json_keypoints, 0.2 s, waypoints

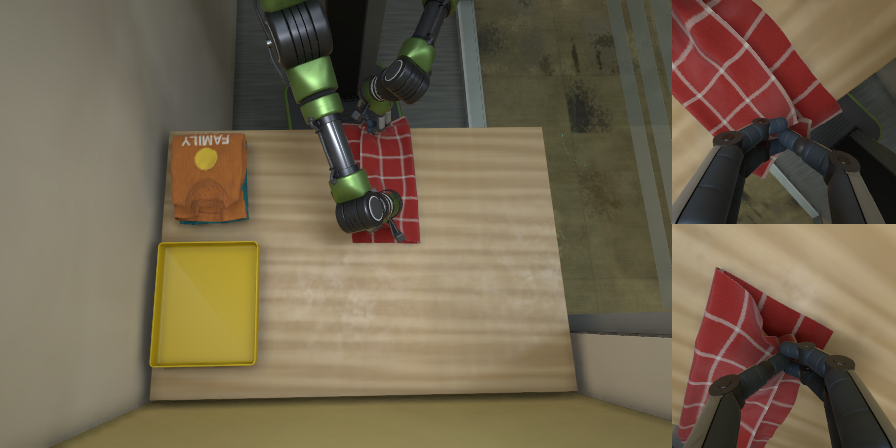R 595 -32 61, 0 0 -100, 41 -91 0, 0, tips 0 -3 141, 12 4 145, -12 5 145. L 343 -3 66, 17 -3 -98, -80 -59 -12, 0, tips 0 3 141, 12 -5 145, -12 -2 143. Base. Camera 820 -185 1093, -22 5 -97, 16 99 1
{"right": {"points": [595.1, -32.2, 181.3, 591.3, -23.0, 61.3, 599.5, -41.3, 61.3], "thumb": [0.0, -2.9, 141.4], "index": [11.5, 4.4, 144.7], "middle": [-11.5, 5.1, 145.1]}, "left": {"points": [322.0, 1.0, 184.2, 334.6, -8.8, 64.8, 350.5, 3.1, 67.2], "thumb": [0.0, 2.8, 140.7], "index": [11.5, -5.0, 145.1], "middle": [-11.5, -1.8, 143.0]}, "base": [0.0, 0.0, 0.000]}

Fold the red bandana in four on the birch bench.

{"right": {"points": [594.2, -36.5, 176.2, 591.3, -27.5, 56.2, 599.6, -45.7, 56.2], "thumb": [0.0, 10.4, 134.3], "index": [11.5, -8.6, 137.7], "middle": [-11.5, -8.8, 138.6]}, "left": {"points": [320.6, -7.6, 178.8, 333.1, -16.4, 59.4, 349.1, -4.7, 61.9], "thumb": [0.0, -8.6, 134.4], "index": [11.5, 8.7, 137.8], "middle": [-11.5, 8.0, 138.1]}, "base": [0.0, 0.1, 0.000]}
